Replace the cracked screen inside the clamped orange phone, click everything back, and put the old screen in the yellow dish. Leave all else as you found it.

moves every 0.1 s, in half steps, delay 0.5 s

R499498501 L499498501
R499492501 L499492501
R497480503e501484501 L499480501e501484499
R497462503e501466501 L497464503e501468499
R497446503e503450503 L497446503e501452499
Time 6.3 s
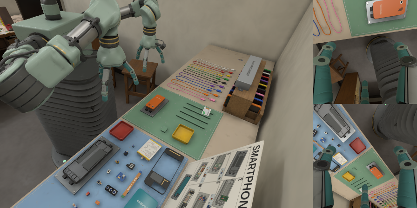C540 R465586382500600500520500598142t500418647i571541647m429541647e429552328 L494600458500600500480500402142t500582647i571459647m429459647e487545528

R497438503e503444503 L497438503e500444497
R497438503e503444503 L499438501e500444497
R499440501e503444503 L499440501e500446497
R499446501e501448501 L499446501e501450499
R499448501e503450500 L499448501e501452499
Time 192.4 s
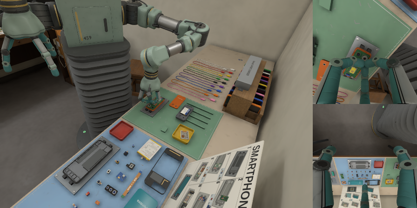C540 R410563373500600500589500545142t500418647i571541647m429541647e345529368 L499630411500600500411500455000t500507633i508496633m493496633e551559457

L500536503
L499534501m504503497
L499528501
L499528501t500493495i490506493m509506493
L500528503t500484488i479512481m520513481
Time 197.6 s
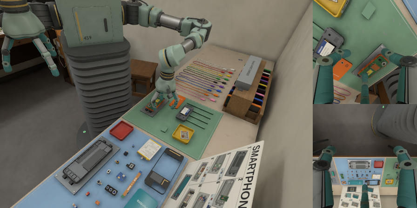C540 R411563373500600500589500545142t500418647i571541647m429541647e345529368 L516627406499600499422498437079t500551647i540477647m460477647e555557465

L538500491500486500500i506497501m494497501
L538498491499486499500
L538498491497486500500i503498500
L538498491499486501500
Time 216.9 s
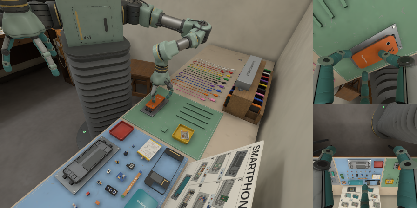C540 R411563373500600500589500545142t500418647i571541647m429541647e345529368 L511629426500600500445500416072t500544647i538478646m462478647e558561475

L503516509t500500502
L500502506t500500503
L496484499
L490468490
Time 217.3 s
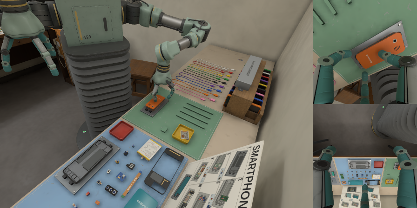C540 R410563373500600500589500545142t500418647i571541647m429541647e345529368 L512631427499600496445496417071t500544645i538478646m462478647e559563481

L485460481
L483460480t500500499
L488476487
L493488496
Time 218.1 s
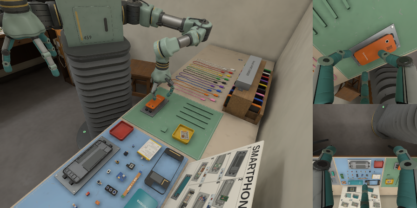C540 R411563373500600500589500545142t500418647i571541647m429541647e345529368 L510625424500600499445499417072t500544647i538478646m462478647e559560476

L467434521t500515500i513492500m486492500
L460418528
L461420526
L468436522i502499500
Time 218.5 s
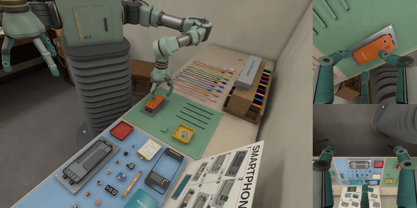C540 R411563373500600500589500545142t500418647i571541647m429541647e345529368 L510624424500600500445500417072t500544647i538478646m462478647e558559475

L481462515
hold
hold
hold
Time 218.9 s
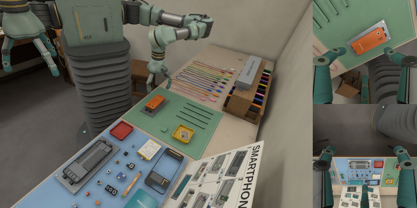C540 R411563373500600500589500545142t500418647i571541647m429541647e345529368 L505613427500600499445500417102t500559647i551471647m449471647e558554473

hold
hold
L497498500
hold
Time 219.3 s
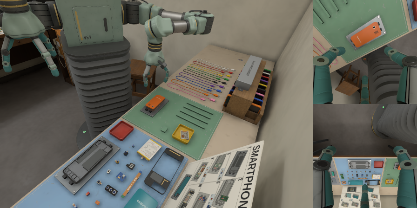C540 R411563373500600500589500545142t500418647i571541647m429541647e345529368 L501607430500600500445500417104t500560647i552470647m448470647e558550472

hold
hold
hold
hold
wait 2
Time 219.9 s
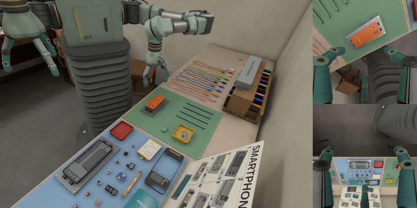C540 R411563373500600500589500545142t500418647i571541647m429541647e345529368 L501607429500600500445500417104t500560647i552470647m448470647e557550471

hold
hold
hold
hold
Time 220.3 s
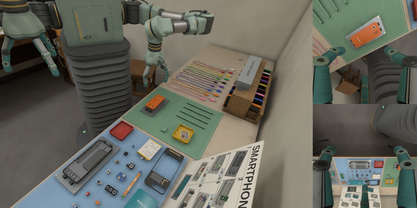C540 R411563373500600500589500545142t500418647i571541647m429541647e345529368 L501607429500600500445500417104t500560647i552470647m448470647e557550471

hold
hold
hold
hold
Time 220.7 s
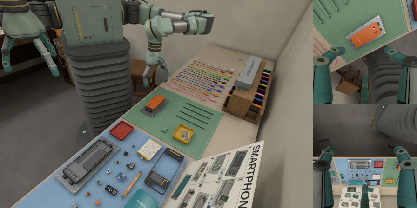C540 R411563373500600500589500545142t500418647i571541647m429541647e345529368 L501607429500600500445500417104t500560647i552470647m448470647e557550471

done
